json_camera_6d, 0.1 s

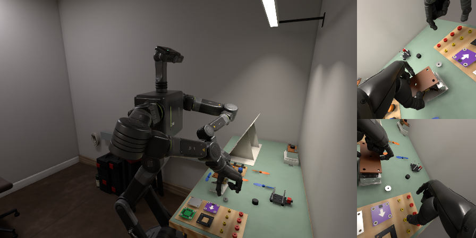R 205 298 786, 0 97 25, 97 -6 23, 44, tips 15 6 125, 15 87 125, 6 43 74, -10 40 66, -21 39 60. L 221 279 994, 0 97 26, -84 -14 52, 31, tips 16 -16 109, 16 -78 108, 6 -45 63, -10 -42 56, -22 -41 51. Base. Camera 1463, 0 -97 -25
{"right": {"position": [0.205, 0.298, 0.786], "rotation": [-0.236, -0.248, 0.939, 0.972, -0.059, 0.229], "gripper": 0.044, "thumb": [0.015, 0.006, 0.125], "index": [0.015, 0.087, 0.125], "middle": [0.006, 0.043, 0.074], "ring": [-0.010, 0.040, 0.066], "little": [-0.021, 0.039, 0.060]}, "left": {"position": [0.221, 0.279, 0.994], "rotation": [-0.540, 0.215, -0.814, -0.842, -0.141, 0.521], "gripper": 0.031, "thumb": [0.016, -0.016, 0.109], "index": [0.016, -0.078, 0.108], "middle": [0.006, -0.045, 0.063], "ring": [-0.010, -0.042, 0.056], "little": [-0.022, -0.041, 0.051]}, "base": [0.000, 0.000, 0.000]}

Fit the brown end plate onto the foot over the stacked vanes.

{"right": {"position": [0.206, 0.298, 0.786], "rotation": [-0.237, -0.247, 0.939, 0.972, -0.060, 0.229], "gripper": 0.044, "thumb": [0.015, 0.006, 0.125], "index": [0.015, 0.086, 0.125], "middle": [0.006, 0.043, 0.074], "ring": [-0.010, 0.040, 0.066], "little": [-0.021, 0.040, 0.059]}, "left": {"position": [0.219, 0.287, 0.997], "rotation": [-0.508, 0.221, -0.832, -0.861, -0.136, 0.490], "gripper": 0.015, "thumb": [0.016, -0.021, 0.108], "index": [0.016, -0.073, 0.107], "middle": [0.006, -0.045, 0.063], "ring": [-0.011, -0.042, 0.056], "little": [-0.021, -0.041, 0.052]}, "base": [0.000, 0.000, 0.000]}
